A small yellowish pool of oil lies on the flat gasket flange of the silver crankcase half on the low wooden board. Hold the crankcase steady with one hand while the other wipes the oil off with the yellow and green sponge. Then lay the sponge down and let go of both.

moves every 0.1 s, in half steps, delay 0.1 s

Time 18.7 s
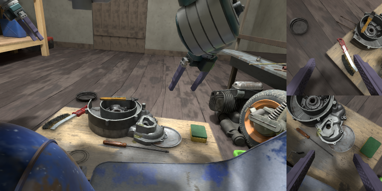C523 R534555395475591534591511539080e523502325 L384531459544586526570486430080e361489388

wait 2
R499500504502496498500
R496500507503492496500
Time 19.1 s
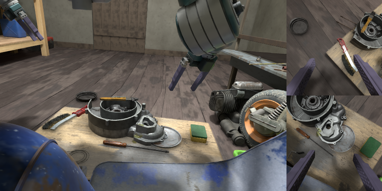C523 R534555395475591534591511539080e523502325 L384531459544586526570486430080e361489388

R495500513505484495500
R492502519507478493500
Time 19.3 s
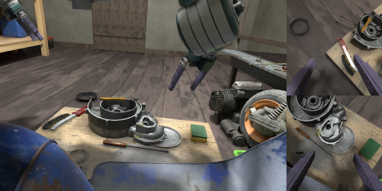C523 R534556396475591534590509542080e523502326 L384531459544586526570486430080e361489388

R489502522510470492500
R488502528513464488500
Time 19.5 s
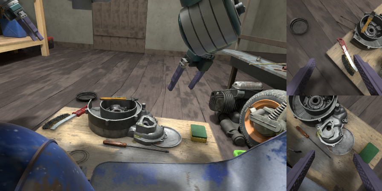C523 R533556398474590534587506549080e524502326 L384531459544586526570486430080e361489388

R485502532515458487500e509506518
R485502536518452483500e508506520
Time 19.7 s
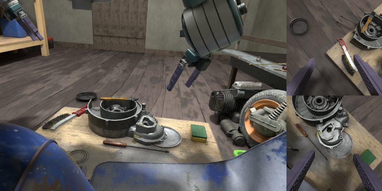C523 R531556400474590535580500560080e526502328 L384531459544586526570486430080e361489388

R482502539520446482500e512506521
R479502543521440478500e518502522
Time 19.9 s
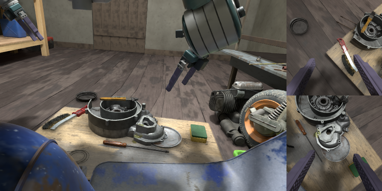C523 R530556404473589536569492572080e526503330 L384531459544586526570486430080e361489388

R477502542523436476500e520502524
R477502542526430473500e519500526
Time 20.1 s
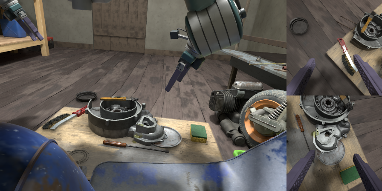C523 R528556408472589537552482583080e528503332 L384531459544586526570486430080e361489388

R475502544526424471500e521500529
R475504544527420467500e522498531
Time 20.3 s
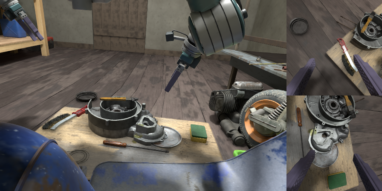C523 R526557412472588538529470591080e530503334 L384531459544586526570486430080e361489388

R475504542530418465500e524496531
R478506540530414463500e524494531
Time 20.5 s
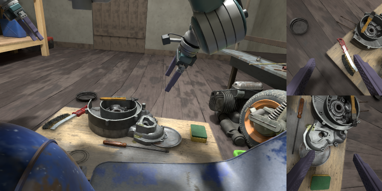C523 R523557416471588538501461592080e532503338 L384531459544586526570486430080e361489388

R478506536530410461500e526492532
R481508535531406457500e526490534
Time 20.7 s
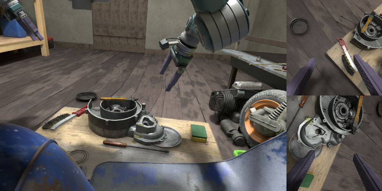C523 R521558420471588538470454583080e534503340 L384531459544586526570486430080e361489388

R483510531531404455500e526490532
R488512528530402453500
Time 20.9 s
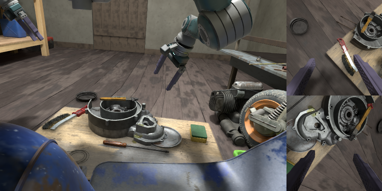C523 R519558422471588539447452570080e537502344 L384531459544586526570486430080e361489388

R493512525530402451500
R498514522528400451500
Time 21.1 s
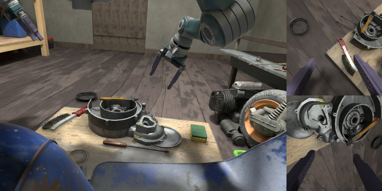C523 R518560426473588538417459536080e539501347 L384531459544586526570486430080e361489388

R505516517529400449500
R511518515527400448500
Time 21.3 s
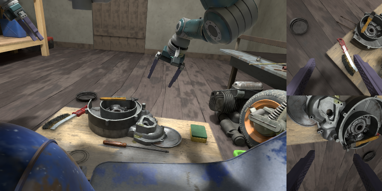C523 R518561428475589538404472503080e542499350 L384531459544586526570486430080e361489388

R516518509525400448500
R523518507521400447500
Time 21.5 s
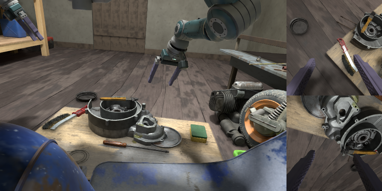C523 R519563429478590539405489470080e544497353 L384531459544586526570486430080e361489388

R530518504519400445500
R536518501517402446500e526470522
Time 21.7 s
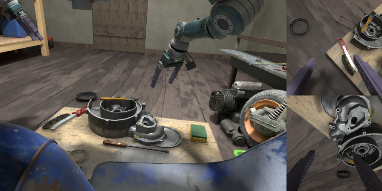C523 R520564430480590538415503447080e546495355 L384531459544586526570486430080e361489388

R542518496515404446500e525470519
R546516495513408447500e523470515
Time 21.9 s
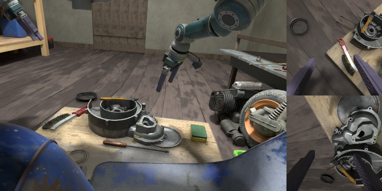C523 R525566430485591538446524419080e548493357 L384531459544586526570486430080e361489388

R551516492510410449500e520472512
R555514491508414451500e520472510
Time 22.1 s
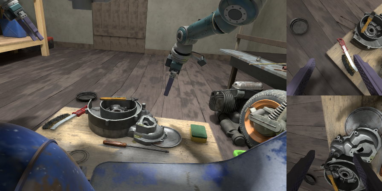C523 R529568429490592538478535409080e551490359 L384531459544586526570486430080e361489388

R557512489504418452500e518472510
R560510488501420453500
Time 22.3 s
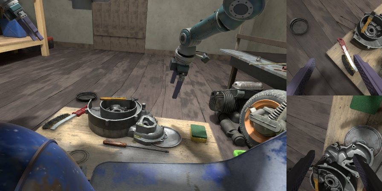C523 R534570428494592538510538408080e553487360 L384531459544586526570486430080e361489388

R560508486500424457500
R558506483498428459500
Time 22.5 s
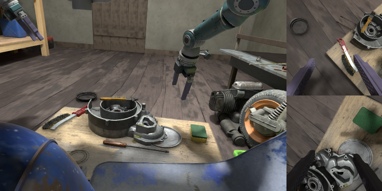C523 R540570427498593537539535415080e554485361 L384531459544586526570486430080e361489388

R558504483498432461500
R557502483497438463500
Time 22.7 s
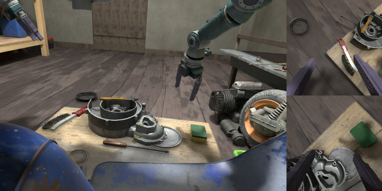C523 R546571426502593537562528426080e556482361 L384531459544586526570486430080e361489388

R555502482495442466500
R550500484494448468500e510480502
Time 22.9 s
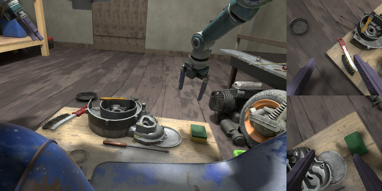C523 R551571424506593537578519441080e557480360 L384531459544586526570486430080e361489388

R544498484493454472500e509478504
R542498486495460476500
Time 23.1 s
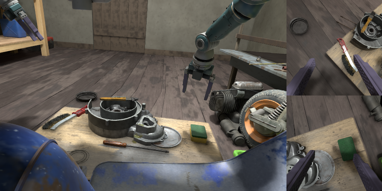C523 R556571422509593536589509455080e558479360 L384531459544586526570486430080e361489388

R536498485494466480500
R531498486495470483500
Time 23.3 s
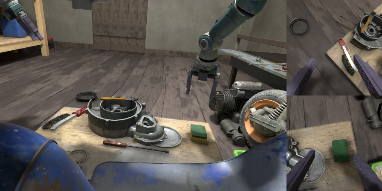C523 R560571421511593536594501466080e559477361 L384531459544586526570486430080e361489388

R525498489497476485500
R520498492496482489500
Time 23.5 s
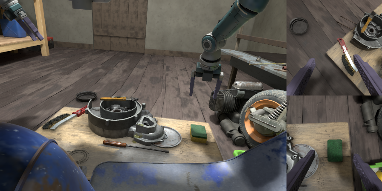C523 R563571420513592536597496476080e559475360 L384531459544586526570486430080e361489388

R513500495498488491500
R509500498499492496500
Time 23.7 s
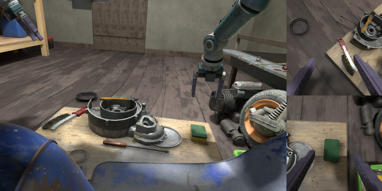C523 R564571419514592535598492481080e559475360 L384531459544586526570486430080e361489388

hold
hold
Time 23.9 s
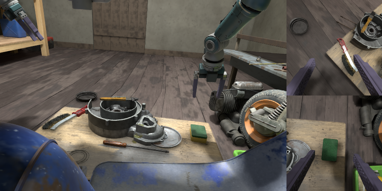C523 R565571419515592536598491483080e559475360 L384531459544586526570486430080e361489388

hold
hold
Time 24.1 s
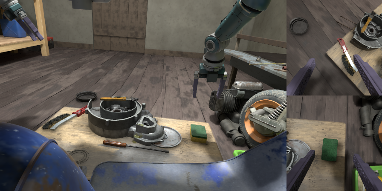C523 R565571419515592536598491484080e559475360 L384531459544586526570486430080e361489388

R500508500e502508502 L500508500e500510500
R500522500e502522502 L500522500e500524500
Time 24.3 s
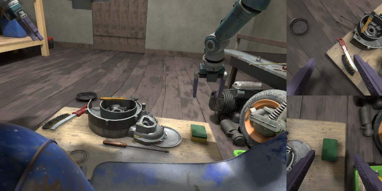C523 R565571419515592536598491483080e559475360 L384531459544586526570486430080e361489388

R500540500e500538502 L500540500e500540500
R498552500e497550504 L500552500e502548500
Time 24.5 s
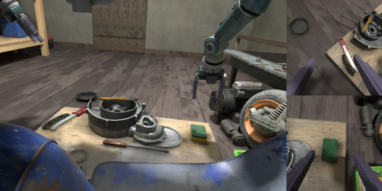C523 R565573419515592536598491483080e560476360 L384534459544586526570486430080e361490388

R498558500e497554504 L500558500e502550498
R500556500e497554504 L500556500e502550498
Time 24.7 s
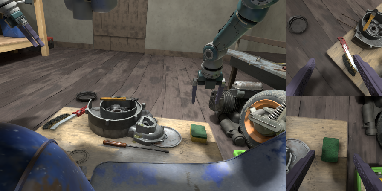C523 R565579419515592536598491483080e559481360 L384539459544586526570486430080e362495388

R502550498e500550500 L500550500e500548500
R500548500e500548500 L500548500e500548500
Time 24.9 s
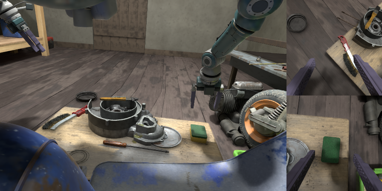C523 R565584419515592536598491483080e559486361 L384545459544586526570486430080e362500388

R500544500e500546500 L500544500e498546500
R500544500e500546500 L500544500e500546500
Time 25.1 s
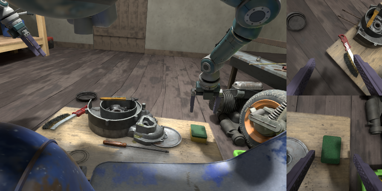C523 R565589419515592536598491483080e559491361 L384549459544586526570486430080e362504388

R500544500e500546500 L500546500e500546500
R500544500e500546500 L500544500e500546500
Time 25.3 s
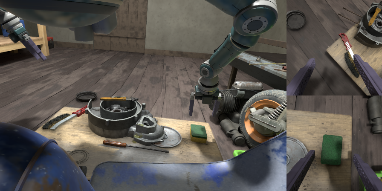C523 R565593419515592536598491483080e559495361 L384554459544586526570486430080e362509388

R500540500e502542498 L500540500e498544500
R500530500e505534497 L500528500e496538501
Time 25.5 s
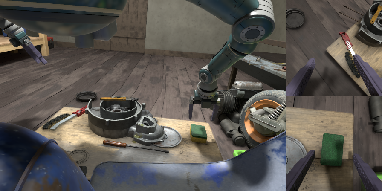C523 R565597419515592536598491483080e559499361 L384558459544586526570486430080e362513388

hold
hold
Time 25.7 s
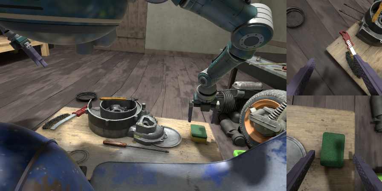C523 R565600419515592536598491483080e559503360 L384561459544586526570486430080e362517388

hold
hold
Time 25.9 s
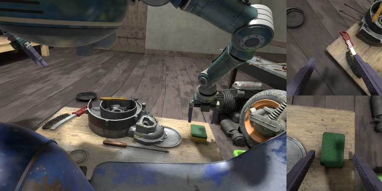C523 R565600419515592536598491483080e560503360 L384560459544586526570486430080e361518389

hold
R500502500 L502504498500502500460
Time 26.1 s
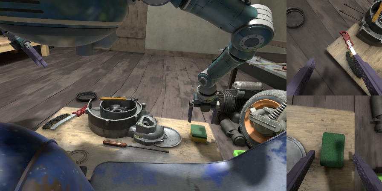C523 R565600419515592536598491483080e560503360 L384560459544586526570486430080e361518389

R500514500 L514508491500506500460
R500528502500498500500 L530512482502514502460
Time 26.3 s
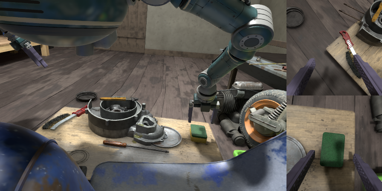C523 R565600419515592536598491483080e560504360 L384561459544586526569486429080e361518389

R501546504 L556522466503526505500
R503556507498498498500 L577532452503538507460
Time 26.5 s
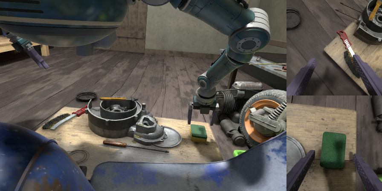C523 R565603419514592536598491484080e559505361 L388562457544586524566487426073e362519388

R503552507 L593540441505546507461
R503542507 L599542436505550507500
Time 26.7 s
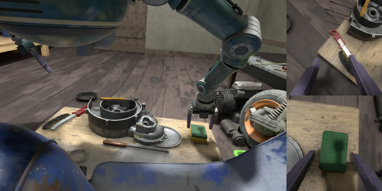C523 R565609420515592535598490485080e557509363 L396565452545587519555489417055e363520386

R504532509 L599542436505552507500
R506530509500500500500 L601542437505552507500
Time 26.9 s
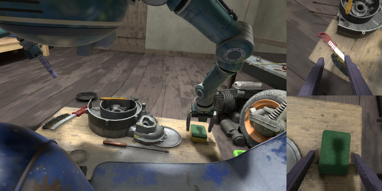C523 R565612421515592535598490485080e555512365 L405569446545588513541492409037e364523385

R504528511 L601540437505552507500
R504524511500500500460 L598540438505552507500
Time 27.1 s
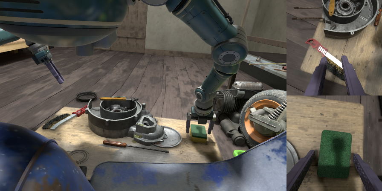C523 R566615421515592535598490485080e553514367 L415573440545589507525495403029e367525385

R503514507500500500460 L599542436505554507500
R504506503500500500460 L599542436505554507500
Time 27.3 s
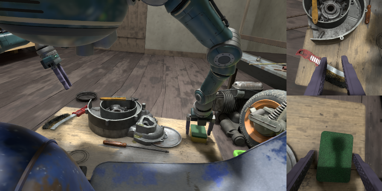C523 R566618422515592535598490485080e551516370 L424577434543590501508497400029e370528385

L599542436505552507500
R500500500500500500460 L598540438505550507500
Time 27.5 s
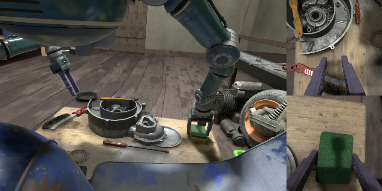C523 R566618423515592535598490485066e550517370 L434581428540591495490498400029e375531387

L592540441505548507500
L584536446505544507500
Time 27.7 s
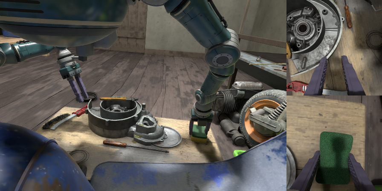C523 R566618423515592535598490485049e550517371 L443585422536593490474499403029e381533388

L566528456503534505500
L547520469501524504500
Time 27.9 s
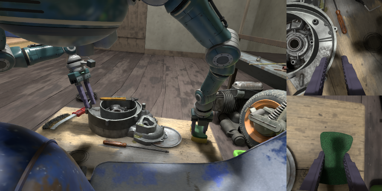C523 R566618423515592535598490485035e550517370 L451589417532594486460500408029e387535390

R498502500500500500492 L522510484502512502500
hold
